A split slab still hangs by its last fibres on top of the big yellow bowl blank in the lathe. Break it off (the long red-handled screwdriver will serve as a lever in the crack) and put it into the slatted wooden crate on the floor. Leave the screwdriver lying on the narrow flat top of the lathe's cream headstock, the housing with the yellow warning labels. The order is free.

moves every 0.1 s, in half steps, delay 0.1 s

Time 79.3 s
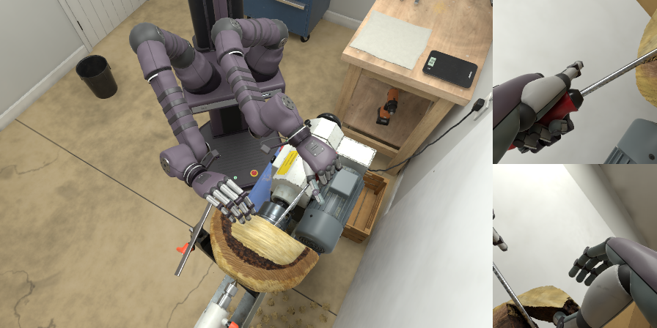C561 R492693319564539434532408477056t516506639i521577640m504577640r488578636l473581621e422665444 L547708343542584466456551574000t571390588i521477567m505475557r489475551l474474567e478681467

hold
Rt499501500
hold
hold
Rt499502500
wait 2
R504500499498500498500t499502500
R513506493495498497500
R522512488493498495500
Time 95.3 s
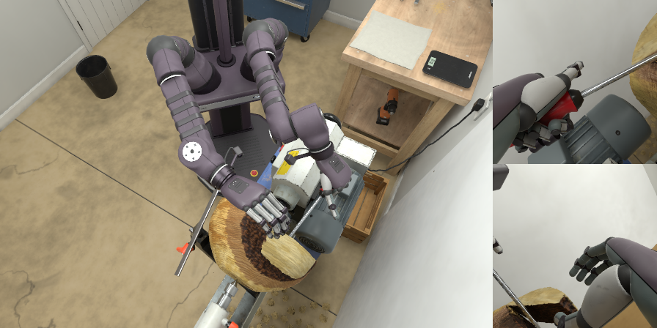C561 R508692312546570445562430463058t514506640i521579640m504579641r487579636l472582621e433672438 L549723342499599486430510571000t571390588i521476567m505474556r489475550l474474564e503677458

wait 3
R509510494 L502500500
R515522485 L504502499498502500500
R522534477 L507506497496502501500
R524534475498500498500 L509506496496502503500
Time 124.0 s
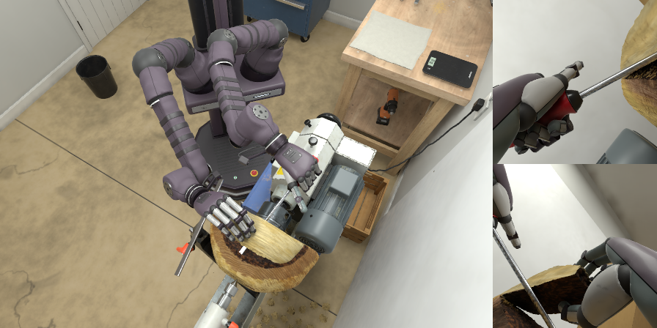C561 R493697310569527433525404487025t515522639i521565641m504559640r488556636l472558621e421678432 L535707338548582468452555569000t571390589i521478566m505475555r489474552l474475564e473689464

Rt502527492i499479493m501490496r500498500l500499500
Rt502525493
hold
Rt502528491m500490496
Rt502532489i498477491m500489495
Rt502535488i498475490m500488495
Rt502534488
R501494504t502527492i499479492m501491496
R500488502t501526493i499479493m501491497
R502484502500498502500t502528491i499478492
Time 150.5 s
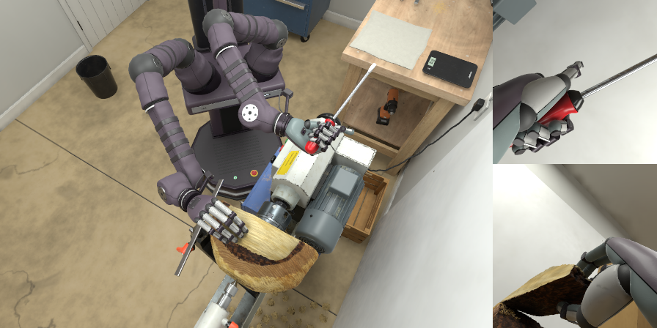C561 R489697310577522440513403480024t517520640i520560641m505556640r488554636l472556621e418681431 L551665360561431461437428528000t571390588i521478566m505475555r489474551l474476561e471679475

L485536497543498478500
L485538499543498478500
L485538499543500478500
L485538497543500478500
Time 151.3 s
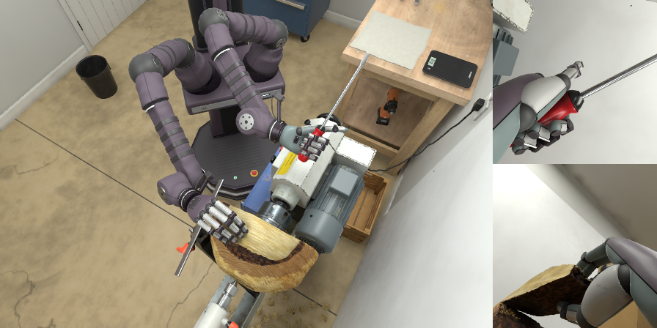C561 R489697310577522440513403480024t517520640i520560641m505556640r488554636l472556621e418681431 L544679356544445429418443493000t571390588i521478566m505475555r489474551l474476561e467680478

L485536495543500478500
L485536497543500478500
L485536495543500478500
L483536495543498478500
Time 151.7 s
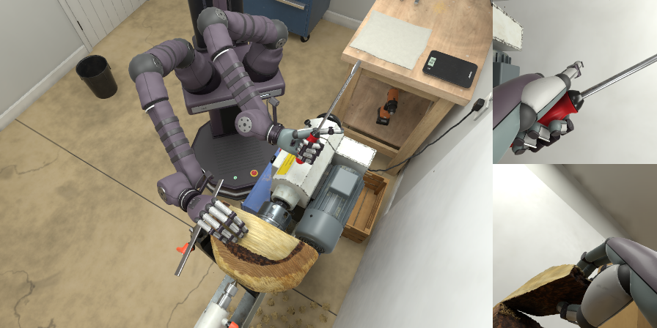C561 R489697310577522440513403480024t517520640i520560641m505556640r488554636l472556621e418681431 L541687354537459417411459481000t571390588i521478566m505475555r489474551l474476561e466680479

L485534495541498480500
L485530495537500481500
L489524496530500484500
L491518498524500487500
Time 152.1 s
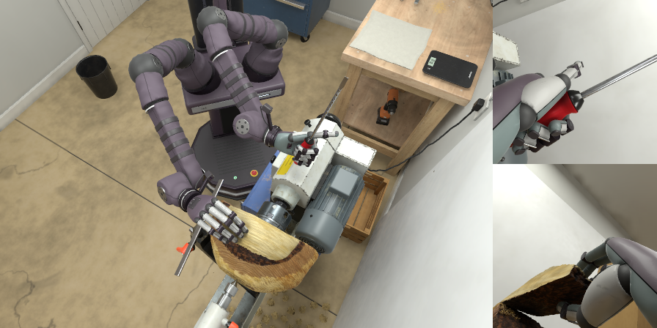C561 R489697310577522440513403480024t517520640i520560641m505556640r488554636l472556621e418681431 L538694352534475409407476472000t571390588i521478566m505475555r489474551l474476561e466680479

L496510499e495508497
Le495506497
hold
L501498504
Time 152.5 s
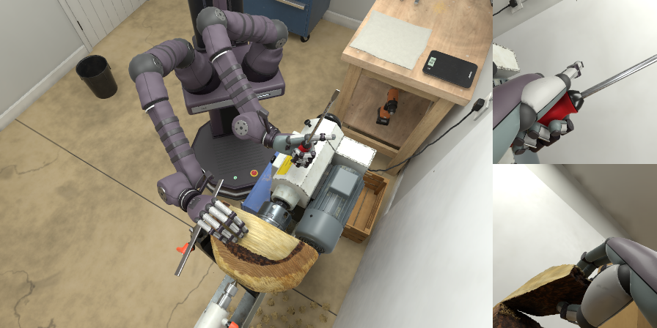C561 R489697310577522440513403480024t517520640i520560641m505556640r488554636l472556621e418681431 L537696352533481407406482470000t571390588i521478566m505475555r489474551l474476561e465680479

hold
hold
L503500504
L503504504
L503510504
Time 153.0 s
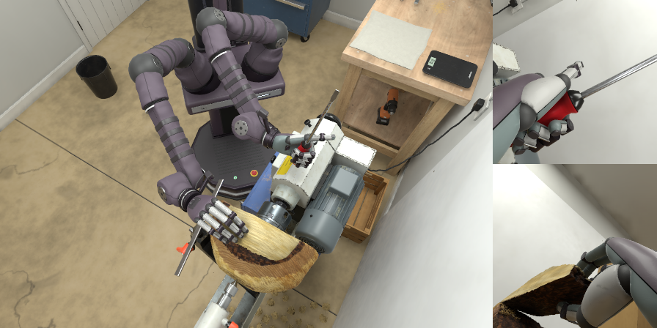C561 R489697310577522440513403480024t517520640i520560641m505556640r488554636l472556621e418681430 L537697352533481407406482470000t571390588i521478566m505475555r489474551l474476561e465681479

L503512504
L503512504
L503512504498500500500
L503512504
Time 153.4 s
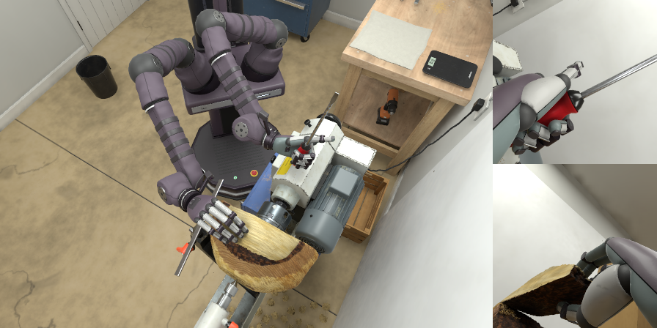C561 R489697310577522440513403480024t517520640i520560641m505556640r488554636l472556621e418681430 L537699352533481408406482470000t571390588i521478566m505475555r489474551l474476561e464682478

L501512504
L501512504
L501512504
L503512504500500500500
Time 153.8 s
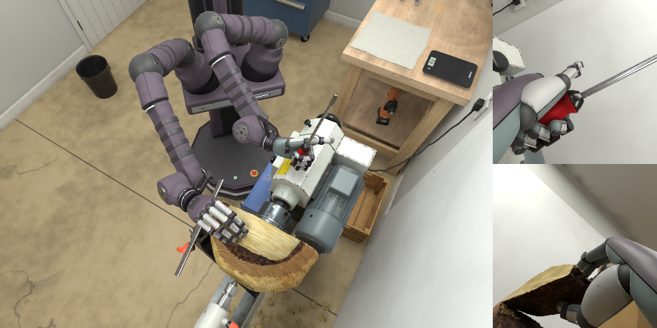C561 R489697310577522440513403480024t517520640i520560641m505556640r488554636l472556621e418681430 L537702352533480408406482471000t571390588i521478566m505475555r489474551l474476561e464683478

L503512504498500500500
L503512504
L502512502
L503512504
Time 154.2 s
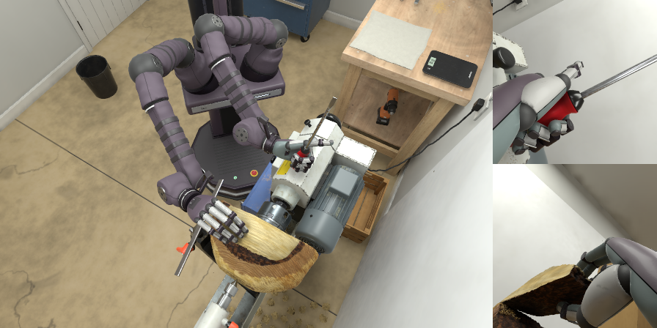C561 R489697310577522440513403480024t517520640i520560641m505556640r488554636l472556621e418681430 L537704352533479408406482471000t571390588i521478566m505475555r489474551l474476561e463685477

L501512504500500500500
R501498504500500500500 L501498504
hold
hold
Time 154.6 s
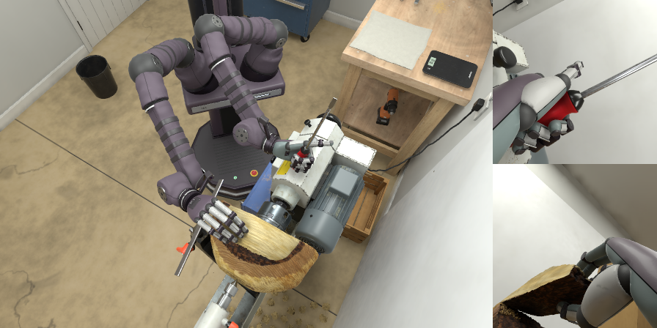C561 R489697310577522440512403480024t517520640i520560641m505556640r488554636l472556621e418681431 L537704352533479408406482471000t571390588i521478566m505475555r489474551l475476560e463685477

hold
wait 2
Li500501509m501502510r501502509l498499509
Li500499511l497499509
Li500499511m502502510r502502510l498499509
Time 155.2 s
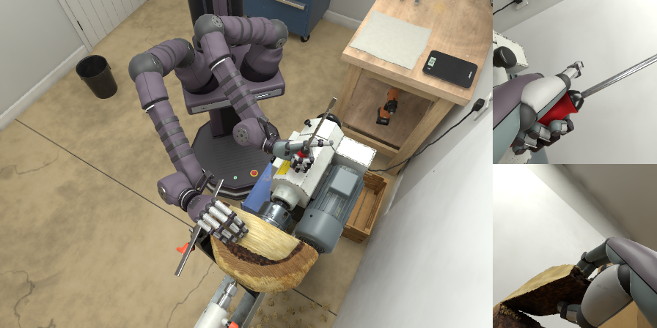C561 R489697310577522440512403480024t517520640i520560641m505557640r488554636l472556621e418681431 L537704352533479408406482471000t571391589i521479572m506476560r490476556l473476566e463685477

Li500498511m501500511r502501510l500497509
Li500497511m501500511r501500510l501497509
Li499499508m499499511r500500511l501496509
Li499502504m499499510r499499511l500495509
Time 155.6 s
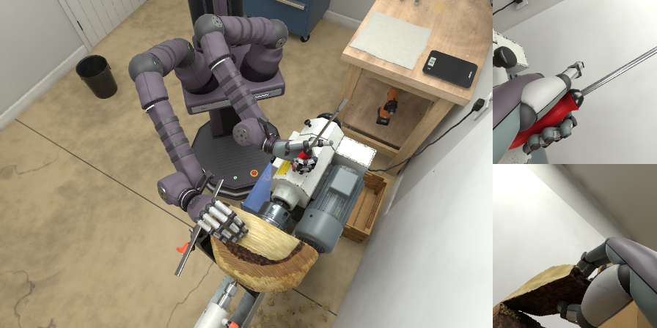C561 R489697310577522440512403480024t517520640i520561641m505557640r488554636l472556621e418681431 L537704352533479408406482471000t571391589i521475587m507477575r492477570l473473578e463685477

Li499506499m499501507r499498511l500496508
Li499507498m500503505r499497511l500498506
Li499505500m500502506r500499509l500500505
Li499500506m500500508r500500506l501500505
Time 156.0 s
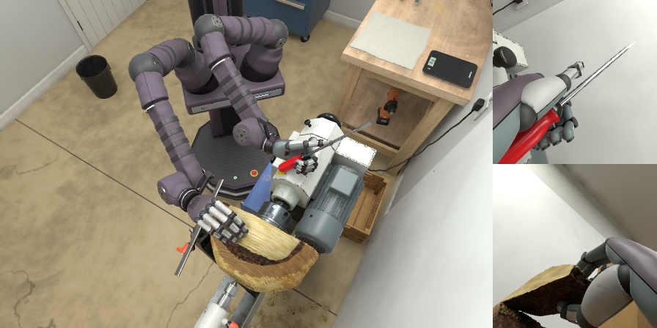C561 R489697310577522440512403480024t517520640i520561641m505557640r488554636l472556621e418681431 L537704352533479408406482471000t571391589i520482588m506479584r491475584l473469588e463685477

Li499495511m500499508r501502504l501500505
Li500494512m500497511r501500507l501498505
Li500494511m499494512r501497509l500498506
Li500496509m499493512r500495510l500497506
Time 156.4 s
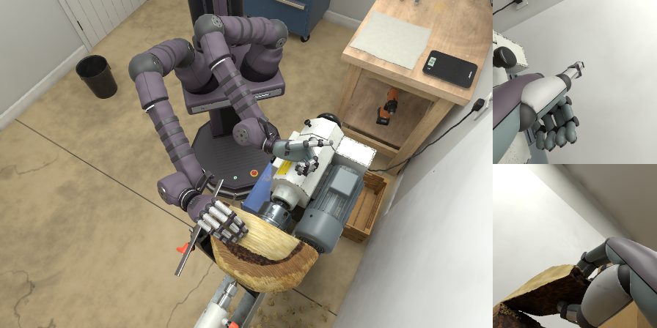C561 R489697310577522440512403480024t517520640i520561641m505557640r488554636l472556621e418681431 L537704352533479408406482471000t571391589i519477601m506477597r492476593l474468595e463685477

Li499497508m500494511r499495510l500498505
Li500497507m500496509r499497508l500497505
Li500497506m500497507r500498507l500498505
Li500498506m500498507r500498506l500498505
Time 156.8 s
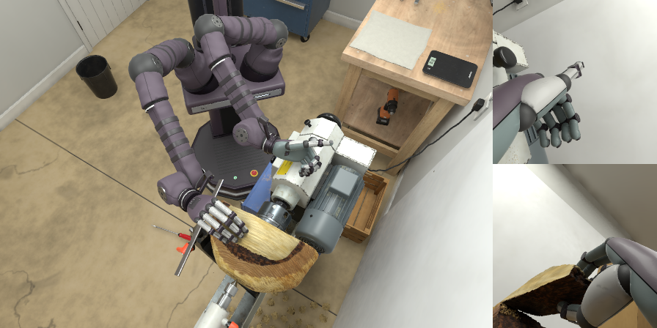C561 R489697310577522440512403480024t517520640i520561641m505557640r488554636l472556621e418681431 L537704352533479408406482471000t571391589i519473612m506470611r491471605l474464603e463685477

Li500498505m500498506r500498506l500498504
Li500498505m500499506r500499506l500497504
Re489510494 Li500498505m499498506r500499505l499497504
Re472516493 Li500498505m499498506r500499505l499498504
